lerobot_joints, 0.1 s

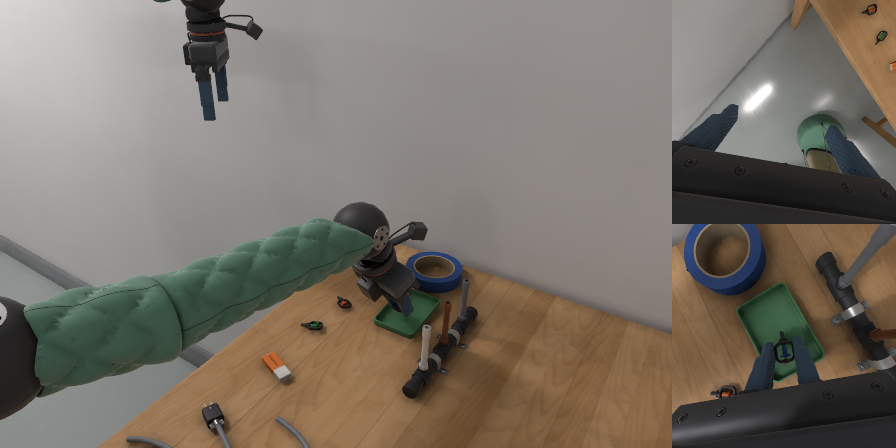R joints 78 -14 -85 33 -107 57 9, 1015 339 40, 35 29 -89, 64 -77 0, 23. L joints -20 115 18 105 112 -81 22, 670 585 330, 0 0 -100, 0 -100 0, 110. Torso joints 669. Camera 928 -443 642, -3 87 -49, 100 2 -2
{"right_j1.pos": 77.9, "right_j2.pos": -14.4, "right_j3.pos": -85.4, "right_j4.pos": 33.4, "right_j5.pos": -107.5, "right_j6.pos": 57.1, "right_j7.pos": 9.4, "right_grip.pos": 21, "left_j1.pos": -19.6, "left_j2.pos": 115.1, "left_j3.pos": 18.1, "left_j4.pos": 105.2, "left_j5.pos": 111.6, "left_j6.pos": -80.7, "left_j7.pos": 21.6, "left_grip.pos": 100, "t1.pos": 668.8}

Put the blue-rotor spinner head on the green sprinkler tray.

{"right_j1.pos": 77.8, "right_j2.pos": -14.7, "right_j3.pos": -85.3, "right_j4.pos": 32.7, "right_j5.pos": -107.3, "right_j6.pos": 57.0, "right_j7.pos": 9.0, "right_grip.pos": 0, "left_j1.pos": -19.6, "left_j2.pos": 115.1, "left_j3.pos": 18.1, "left_j4.pos": 105.2, "left_j5.pos": 111.6, "left_j6.pos": -80.7, "left_j7.pos": 21.6, "left_grip.pos": 100, "t1.pos": 668.7}
